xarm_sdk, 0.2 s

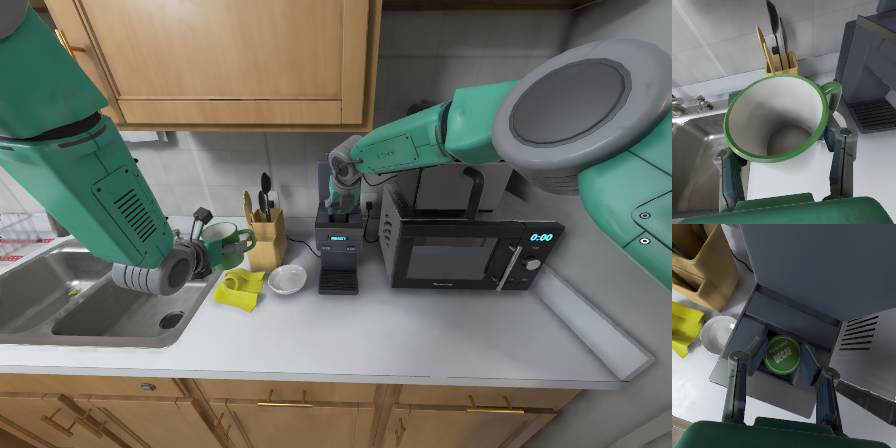R 740 -9 303, 54 10 -84, 18 -98 0, 41. L 596 280 274, 90 0 -44, 0 -100 0, 78. Base. Head 0 30. Camera 137 2 604, 86 0 -51, 0 -100 0
right.set_servo_cartesian([739.8, -9.4, 302.9, 179.9, -33.4, 10.6])
right.set_gripper_position(302)
left.set_servo_cartesian([595.6, 280.0, 273.7, 179.6, -63.8, 0.4])
left.set_gripper_position(571)
base.move(0.0, 0.0, 0.0)
head.move(0.0, 30.1)

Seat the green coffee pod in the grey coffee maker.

right.set_servo_cartesian([738.8, -10.0, 290.2, 179.9, -33.4, 10.6])
right.set_gripper_position(232)
left.set_servo_cartesian([595.3, 279.8, 274.5, 179.5, -63.9, 0.5])
left.set_gripper_position(501)
base.move(0.0, 0.1, 0.0)
head.move(0.1, 29.9)
